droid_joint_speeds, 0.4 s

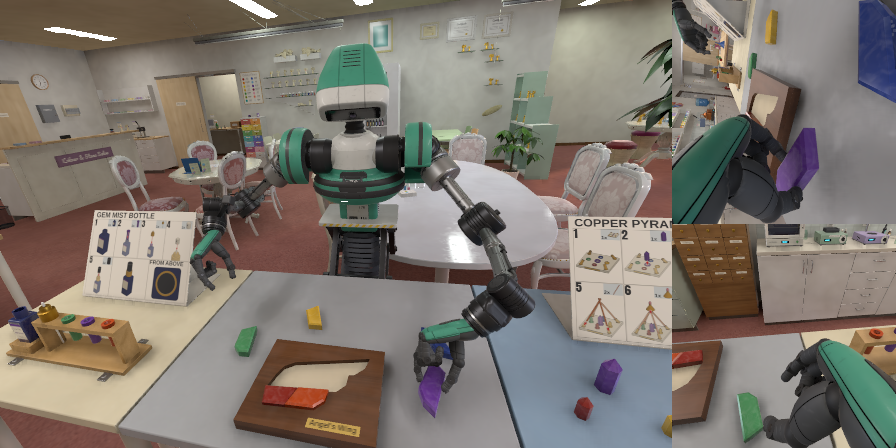R joints -8 51 13 126 50 -61 59, 467 -291 165, 24 53 -81, 91 -41 0, 29, tips 15 17 124, 15 77 126, 6 44 74, -10 40 66, -22 40 59. L joints 46 35 -31 63 90 -75 -120, 597 231 57, 53 -18 -83, 34 94 1, 20, tips 15 -23 124, 15 -71 125, 7 -43 65, -9 -41 57, -21 -40 52. Torso joints 325. Base. Camera 1053 173 579, -90 -23 -38, -22 97 -7

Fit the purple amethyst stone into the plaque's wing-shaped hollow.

[0.00, 0.00, 0.00, 0.00, 0.00, 0.00, 0.00, 0.70, 0.000, 0.000, 0.000, 0.000, 0.000, 0.000, 0.000, 0.000, 0.000, 0.000, 0.000, 0.000, 0.000, 0.000, 0.000, -0.30, 0.16, -0.08, 0.71, -0.42, 0.66, 1.08, 0.95, 0.000, 0.000, 0.000, 0.000, 0.000, 0.000, 0.000, -0.003, -0.004, 0.000, -0.003, -0.002, -0.001, -0.003, -0.003, 0.000, 0.000, 0.000, 0.000]
